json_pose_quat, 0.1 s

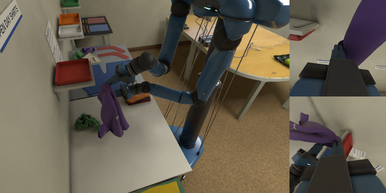R 584 74 489, 75 -30 -59, 59 -11 80, 3. L 595 30 360, 100 4 0, -4 100 0, 3. Base. Camera 652 769 1023, -25 -69 -68, -95 32 3
{"right": {"position": [0.584, 0.074, 0.489], "rotation": [0.387, 0.708, 0.543, 0.233], "gripper": 0.003}, "left": {"position": [0.595, 0.030, 0.360], "rotation": [0.708, -0.012, 0.706, 0.015], "gripper": 0.003}, "base": [0.000, 0.000, 0.000]}

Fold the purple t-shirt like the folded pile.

{"right": {"rotation": [0.387, 0.709, 0.542, 0.233], "gripper": 0.000}, "left": {"position": [0.596, 0.030, 0.360], "gripper": 0.000}}
